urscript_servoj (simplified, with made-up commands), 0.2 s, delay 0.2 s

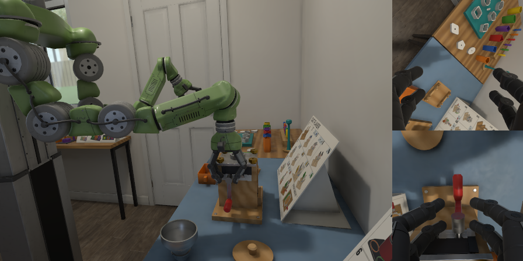R joints -8 20 55 29 133 130 -24, 611 -122 152, 0 0 -100, -97 26 0, 34, tips 18 -25 146, 18 25 147, -18 25 146, -18 -25 146. L joints 29 -5 59 92 125 142 -56, 513 431 327, 52 27 -81, 72 38 59, 98, tips 19 57 147, 18 -57 147, -18 -57 147, -18 57 147. Torso joints 752. Base. Camera 544 -840 466, -3 98 -21, 100 1 -8
right: servoj([-0.1397, 0.3420, 0.9578, 0.5053, 2.3239, 2.2651, -0.4179])
right: rq_move(186)
right: set_thumb([0.018, -0.025, 0.146])
right: set_index([0.018, 0.025, 0.147])
right: set_middle([-0.018, 0.025, 0.146])
right: set_ring([-0.018, -0.025, 0.146])
left: servoj([0.5009, -0.0945, 1.0304, 1.6132, 2.1813, 2.4815, -0.9762])
left: rq_move(57)
left: set_thumb([0.019, 0.057, 0.147])
left: set_index([0.018, -0.057, 0.147])
left: set_middle([-0.018, -0.057, 0.147])
left: set_ring([-0.018, 0.057, 0.147])
set_torso([0.752])
set_base([0.000, 0.000, 0.0000])

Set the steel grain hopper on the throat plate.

right: servoj([-0.1261, 0.3421, 1.0617, 0.4617, 2.2512, 2.3740, -0.5042])
right: set_index([0.018, 0.025, 0.146])
right: set_ring([-0.018, -0.025, 0.147])
left: servoj([0.5008, -0.0936, 1.0298, 1.6123, 2.1814, 2.4811, -0.9757])
set_base([0.000, 0.000, 0.0004])
